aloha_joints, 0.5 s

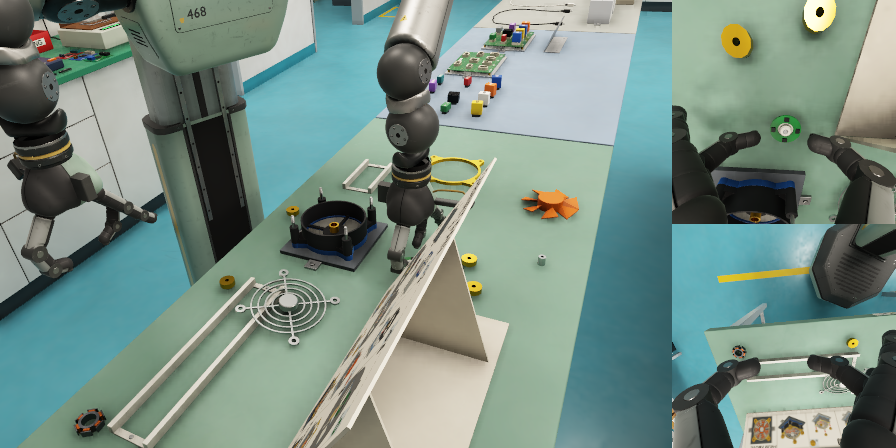R joints 125 79 -127 130 -84 4 26, 368 -385 165, -1 0 -100, -41 91 1, 48, tips 0 -34 129, 23 103 129, 0 32 131, -23 99 132. L joints 98 9 -128 86 -53 11 -77, 539 53 27, -1 -1 -100, 42 -91 1, 48, tips 0 34 129, 23 -102 129, 0 -32 131, -23 -102 129. Torso joints 753. Base. Camera 1059 -462 573, -68 49 -54, 62 78 -8
[1.705, 0.151, -2.232, 1.493, -0.928, 0.188, -1.349, 0.38, 0.000, 0.034, 0.129, 0.023, -0.102, 0.129, 0.000, -0.032, 0.131, -0.023, -0.102, 0.129, 2.184, 1.374, -2.219, 2.273, -1.467, 0.061, 0.447, 0.38, 0.000, -0.034, 0.129, 0.023, 0.103, 0.129, 0.000, 0.032, 0.131, -0.023, 0.099, 0.132, 0.753, 0.000, 0.000, 0.000]

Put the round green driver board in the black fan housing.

[1.671, 0.144, -2.246, 1.467, -0.909, 0.169, -1.360, 0.37, 0.000, 0.032, 0.129, 0.023, -0.102, 0.129, 0.000, -0.031, 0.131, -0.023, -0.103, 0.129, 2.184, 1.374, -2.219, 2.274, -1.467, 0.061, 0.447, 0.39, 0.000, -0.034, 0.129, 0.023, 0.103, 0.129, 0.000, 0.033, 0.131, -0.023, 0.103, 0.128, 0.753, 0.000, 0.000, 0.001]
